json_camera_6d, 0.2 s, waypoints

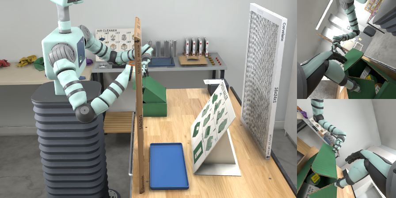R -23 -98 1957, 30 59 75, 25 -81 54, 65, tips 13 2 105, 18 79 106, 3 80 106. L -18 -130 2142, 16 98 -14, 21 10 97, 77, tips 12 5 104, 18 -83 105, 4 -85 105. Base. Camera 1821, -2 -92 -39
{"right": {"position": [-0.023, -0.098, 1.957], "rotation": [-0.922, -0.021, 0.387, 0.245, -0.806, 0.539], "gripper": 0.065, "thumb": [0.013, 0.002, 0.105], "index": [0.018, 0.079, 0.106], "middle": [0.003, 0.080, 0.106]}, "left": {"position": [-0.018, -0.130, 2.142], "rotation": [-0.965, 0.185, 0.187, 0.208, 0.104, 0.973], "gripper": 0.077, "thumb": [0.012, 0.005, 0.104], "index": [0.018, -0.083, 0.105], "middle": [0.004, -0.085, 0.105]}, "base": [0.000, 0.000, 0.000]}

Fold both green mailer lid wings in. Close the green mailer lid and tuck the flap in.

{"right": {"position": [-0.021, -0.097, 1.958], "rotation": [-0.923, -0.030, 0.383, 0.250, -0.804, 0.540], "gripper": 0.070, "thumb": [0.013, -0.002, 0.104], "index": [0.017, 0.081, 0.106], "middle": [0.003, 0.081, 0.105]}, "left": {"position": [-0.016, -0.128, 2.142], "rotation": [-0.966, 0.182, 0.185, 0.205, 0.093, 0.974], "gripper": 0.079, "thumb": [0.012, 0.006, 0.104], "index": [0.017, -0.085, 0.105], "middle": [0.004, -0.085, 0.105]}, "base": [0.000, 0.000, 0.000]}
